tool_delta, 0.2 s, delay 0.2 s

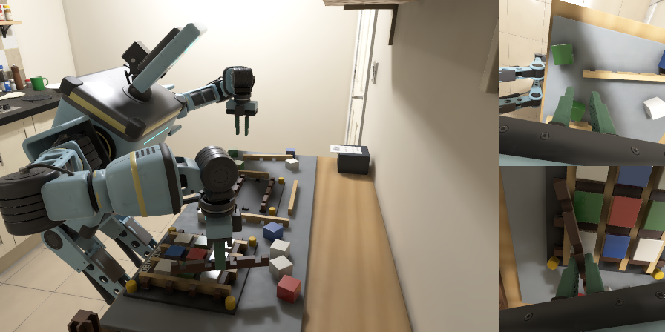R -61 463 584, 0 100 -1, -12 1 99, 11. L -30 414 1307, -1 100 1, 98 1 -21, 24. Base. Camera 1406, 0 39 92, 100 0 0

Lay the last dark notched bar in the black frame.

R465613500499500462489 L500500500 B500500500
